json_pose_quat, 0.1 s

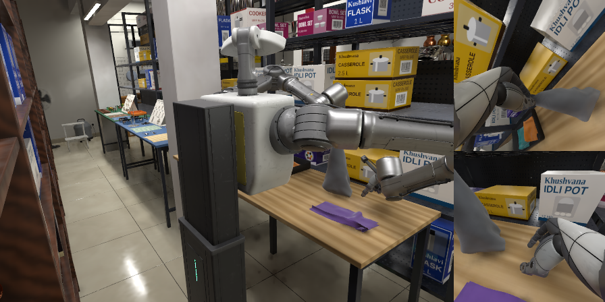R 560 -119 77, 0 57 -82, 100 0 0, 24, tips 14 23 134, 16 79 136, 7 47 80, -11 43 71. L 582 67 278, 0 42 -91, -100 0 0, 0, tips 19 -52 133, 17 -66 135, 7 -49 67, -11 -47 60. Base. Camera -484 -735 597, 50 82 -28, 84 -54 -6
{"right": {"position": [0.560, -0.119, 0.077], "rotation": [0.212, -0.674, -0.675, -0.211], "gripper": 0.024, "thumb": [0.014, 0.023, 0.134], "index": [0.016, 0.079, 0.136], "middle": [0.007, 0.047, 0.080], "ring": [-0.011, 0.043, 0.071]}, "left": {"position": [0.582, 0.067, 0.278], "rotation": [0.154, -0.690, 0.691, 0.153], "gripper": 0.000, "thumb": [0.019, -0.052, 0.133], "index": [0.017, -0.066, 0.135], "middle": [0.007, -0.049, 0.067], "ring": [-0.011, -0.047, 0.060]}, "base": [0.000, 0.000, 0.000]}

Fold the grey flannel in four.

{"right": {"thumb": [0.014, 0.022, 0.134], "middle": [0.007, 0.047, 0.079]}, "left": {"thumb": [0.021, -0.068, 0.126], "index": [0.020, -0.050, 0.129], "middle": [0.007, -0.048, 0.068], "ring": [-0.011, -0.046, 0.060]}}
